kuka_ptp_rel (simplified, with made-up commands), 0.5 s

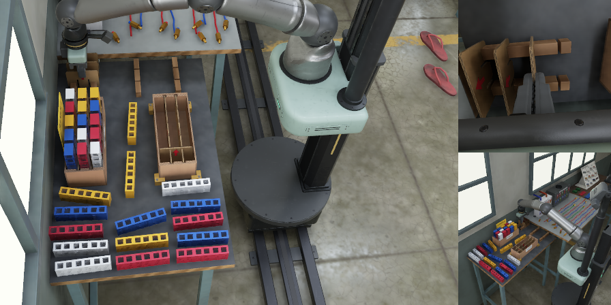R joints -12 59 -28 60 26 66 -15, 716 -17 885, 0 0 -100, 0 100 0, 2. Torso joints 507. Base. Camera 560 1130 2093, -16 -56 -81, -98 15 9

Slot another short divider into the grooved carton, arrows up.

PTP_REL {A1 -2.78, A2 -6.48, A3 -0.79, A4 3.97, A5 -1.86, A6 2.47, A7 1.51}
GRIP(0.0)
